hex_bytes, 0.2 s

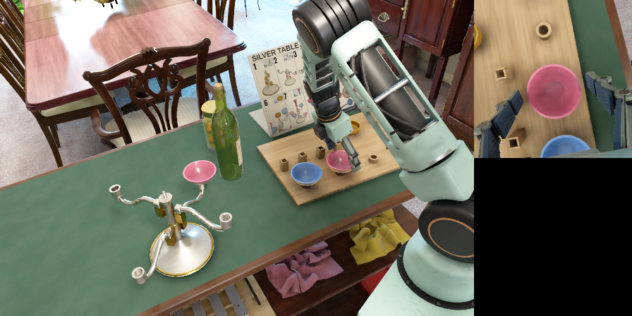R 239 740 842, 30 94 14, 41 0 -91, 106. Base. Camera 819, -7 65 76, 99 10 0

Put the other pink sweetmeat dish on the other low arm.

7D47FA8858008008003AF800800800
